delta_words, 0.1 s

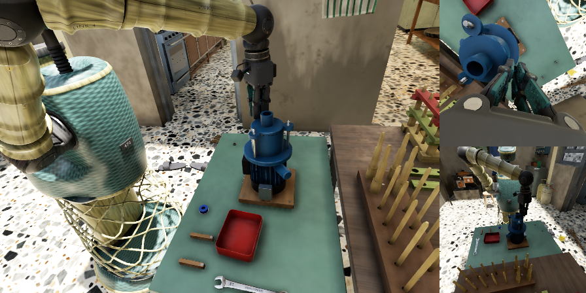R 75 334 649, 0 100 -1, -32 1 95, 8. Camera 597, -7 57 82, 99 13 0

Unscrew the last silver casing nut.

R up 1 away 1 tipaway 1 ccw 27 close 8
